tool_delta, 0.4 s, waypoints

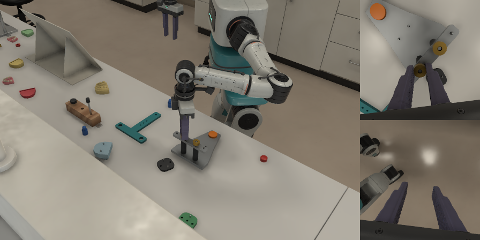R -40 797 1681, 0 100 0, -75 0 66, 49. L 23 851 985, 0 100 0, 14 0 -99, 23. Base. Camera 966, 1 62 78, 100 -1 0

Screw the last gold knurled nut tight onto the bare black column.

R500500500 L501500500500500499515 B500500500
